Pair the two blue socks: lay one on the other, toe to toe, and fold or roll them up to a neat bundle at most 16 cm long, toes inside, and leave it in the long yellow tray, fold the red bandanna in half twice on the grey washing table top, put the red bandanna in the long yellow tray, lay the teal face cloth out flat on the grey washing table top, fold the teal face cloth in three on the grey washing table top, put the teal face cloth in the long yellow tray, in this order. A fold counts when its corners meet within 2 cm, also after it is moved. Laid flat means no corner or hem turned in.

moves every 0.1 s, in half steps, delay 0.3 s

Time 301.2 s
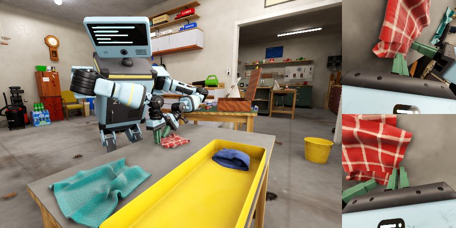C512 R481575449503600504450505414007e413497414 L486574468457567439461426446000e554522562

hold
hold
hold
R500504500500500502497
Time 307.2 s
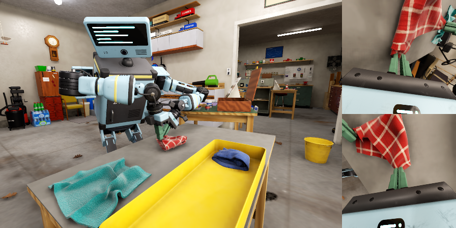C512 R486561426512598517570504429001e404498409 L485572468459572443457430443003e555521560

L486494486538544445506e466448340
L488504484539546449500e452454352
L492514483538546457503e445464375
L498514488528536470500
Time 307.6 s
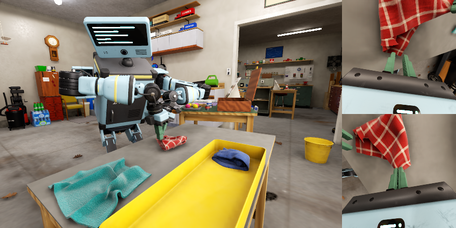C512 R486561426512598517570504429001e404498409 L482568466476593471425463445027e554514536

L499510492517522480500
L501506496510510489500
L500504498505504497500
hold
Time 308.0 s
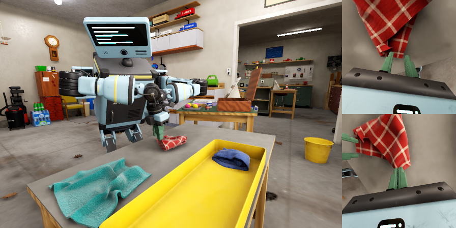C512 R486561426512598517570504429001e404498409 L481570463499600498406498466030e544506510

hold
hold
L496510501500498500500
L494520501500496500500
L494520501500496500500
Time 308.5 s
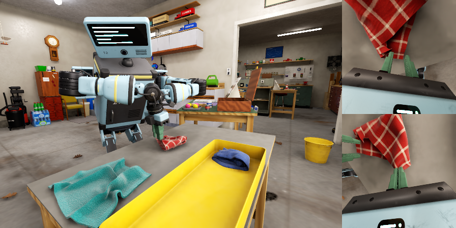C512 R486561426512598517570504429001e404498409 L481571462502600502405502470030e541506506

L496516501500496500500
L498514502
L500512500
L500508500
